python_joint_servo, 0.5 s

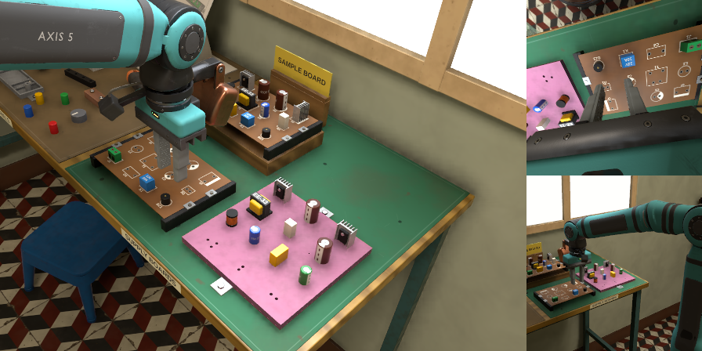R joints -13 -6 115 1 70 11, 567 121 55, 0 1 -100, -3 100 1, 32. Camera 219 -410 561, 56 53 -63, 73 -68 7
arm.servo_j([-0.230, -0.098, 2.015, 0.009, 1.220, 0.196])
arm.gripper.move(0.032)

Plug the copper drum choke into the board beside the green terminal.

arm.servo_j([-0.018, -0.071, 2.000, 0.001, 1.209, -0.015])
